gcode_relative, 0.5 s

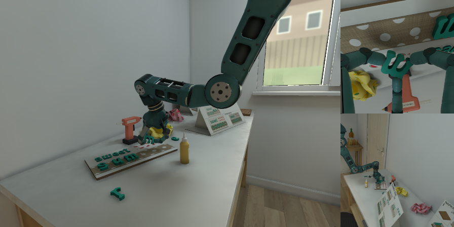R 514 92 52, 45 6 -89, 58 73 35, 45, tips 0 -30 138, 27 16 138, -27 16 138. Base. Camera -29 463 287, 72 -67 -19, -68 -73 -3

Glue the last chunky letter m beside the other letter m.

G91 G1 X-16.1 Y36.3 Z-15.7 A-5.1 B21.4 C27.7 S30.1
